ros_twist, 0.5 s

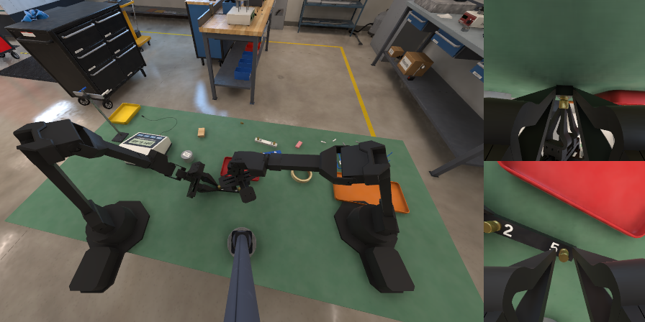R 211 10 882, 0 -2 -100, 35 -94 2, 21. L 222 116 865, -11 -82 -56, 99 -13 1, 19. Head 0 55. Camera -88 0 1508, 57 0 -82, 0 -100 0

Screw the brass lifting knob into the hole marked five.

right_twist: {linear: {x: 0.000, y: 0.001, z: -0.001}, angular: {x: 0.00, y: 0.02, z: 1.35}}
right_gripper: {position: 0.021}
left_twist: {linear: {x: 0.000, y: 0.000, z: 0.000}, angular: {x: 0.00, y: 0.00, z: 0.00}}
left_gripper: {position: 0.009}
head: {pan: 0.00, tilt: 0.00}
